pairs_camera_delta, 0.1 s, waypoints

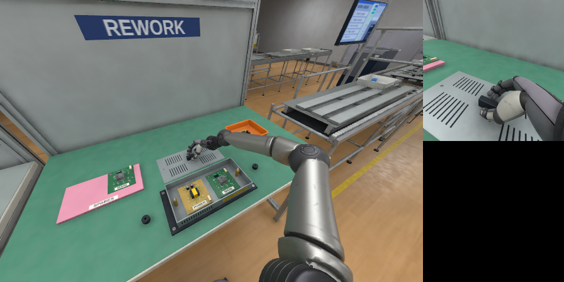R -98 70 678, -56 79 24, -49 -55 68, 26, tips 12 20 105, 20 59 106, 5 59 105, -9 34 55. Base. Camera 1307, 0 -77 -63

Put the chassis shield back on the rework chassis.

position x=+0 y=+2 z=+2 rotation rx=+0.1 ry=+0.6 rz=+0.3 grip=-8 thumb thumb_x=+0 thumb_y=+5 thumb_z=+0 index index_x=+0 index_y=-5 index_z=+0 middle middle_x=+0 middle_y=-4 middle_z=+0 ring ring_x=+0 ring_y=+0 ring_z=+0 | base forward=+0 left=+0 turn_left=+0.0
